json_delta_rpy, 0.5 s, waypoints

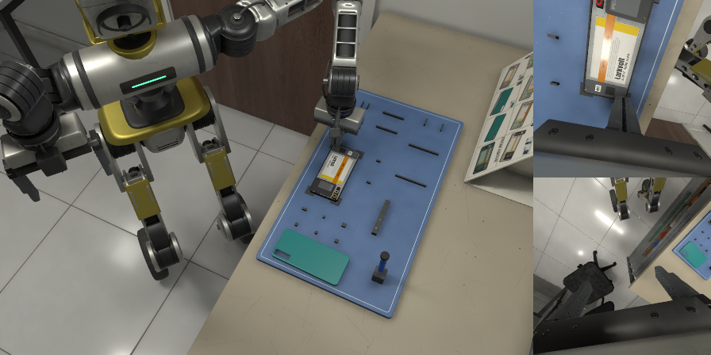R 359 -184 381, 0 0 -100, 0 100 0, 110. L 245 392 33, 1 0 -100, -76 -65 0, 3. Base. Camera 910 -45 1059, -52 19 -83, 40 92 -4

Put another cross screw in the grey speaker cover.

{"right": {"position": {"x": 0.3, "y": 0.3, "z": 0.1}}, "left": {"position": {"x": -0.7, "y": 0.1, "z": 1.1}, "rotation": {"roll": 0.0, "pitch": 0.1, "yaw": 0.0}, "grip": 0.00}, "base": {"forward": -0.1, "left": 0.0, "turn_left": 0.0}}
